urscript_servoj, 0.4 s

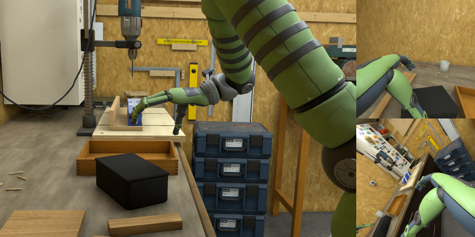R joints -3 35 -7 108 -84 -52 116, 647 -32 215, -15 96 -24, 99 15 -4, 118, tips 15 -28 141, 23 110 144, 6 110 144. L joints 46 20 42 125 85 -98 -4, 481 554 194, 27 57 -77, 55 -75 -36, 118, tips 15 35 137, 23 -117 140, 6 -117 140. Torso joints 434. Camera -519 593 413, 98 -10 -19, -9 -100 3
servoj([-0.0571, 0.6067, -0.1278, 1.8913, -1.4604, -0.9132, 2.0329]) # right
rq_move(0) # right
set_thumb([0.015, -0.028, 0.141]) # right
set_index([0.023, 0.110, 0.144]) # right
set_middle([0.006, 0.110, 0.144]) # right
servoj([0.8095, 0.3406, 0.7407, 2.1734, 1.4779, -1.7098, -0.0686]) # left
rq_move(0) # left
set_thumb([0.015, 0.035, 0.137]) # left
set_index([0.023, -0.117, 0.140]) # left
set_middle([0.006, -0.117, 0.140]) # left
set_torso([0.434])

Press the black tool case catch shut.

servoj([-0.0573, 0.6051, -0.1278, 1.8922, -1.4619, -0.9140, 2.0340]) # right
servoj([0.6185, 0.5532, 0.5542, 1.9806, 1.5436, -1.9034, -0.0959]) # left
set_thumb([0.015, 0.035, 0.136]) # left
set_index([0.023, -0.117, 0.139]) # left
set_middle([0.006, -0.118, 0.140]) # left
